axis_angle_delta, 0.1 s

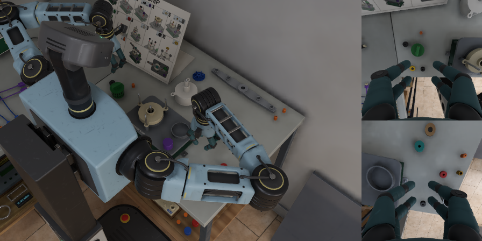R 360 -153 130, 5 2 -100, 21 -98 -1, 24, tips 19 -20 131, 19 20 131, -19 20 131, -19 -19 131. L 343 285 202, 0 0 -100, 0 -100 0, 42, tips 18 29 131, 19 -29 131, -19 -29 131, -19 29 131. Base. Camera -216 -598 1230, 43 41 -81, 69 -72 0

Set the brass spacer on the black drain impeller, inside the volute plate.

right position: 1.4 -6.5 -3.4; rotation: -0.14 0.31 -0.94 4.8; gripper: 2.5; thumb: 0.0 0.0 0.0; index: 0.0 0.1 0.0; middle: 0.0 0.0 0.0; ring: 0.0 -0.1 0.0
left position: 0.0 0.0 0.0; gripper: 4.2; index: 0.0 0.0 0.0; middle: 0.0 0.0 0.0; ring: 0.0 0.0 0.1
base: 0.0 0.0 0.0
